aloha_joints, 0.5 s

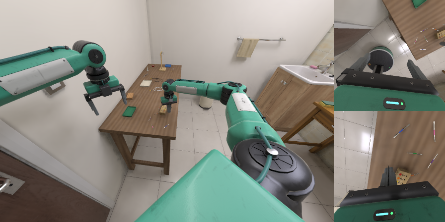R joints 77 59 -86 81 87 -84 42, 624 -463 53, -7 3 -100, 35 94 1, 1. L joints 105 4 -87 79 104 -96 76, 570 -95 308, 0 0 -100, 0 -100 0, 110. Torso joints 611. Camera 123 -54 610, 60 -46 -65, -61 -79 0
[1.825, 0.071, -1.522, 1.377, 1.807, -1.682, 1.327, 1.00, 1.339, 1.033, -1.503, 1.408, 1.523, -1.468, 0.728, 0.01, 0.611]

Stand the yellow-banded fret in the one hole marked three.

[1.826, 0.070, -1.522, 1.378, 1.807, -1.683, 1.328, 1.00, 1.348, 0.901, -1.431, 1.007, 1.818, -1.753, 0.890, 0.00, 0.611]
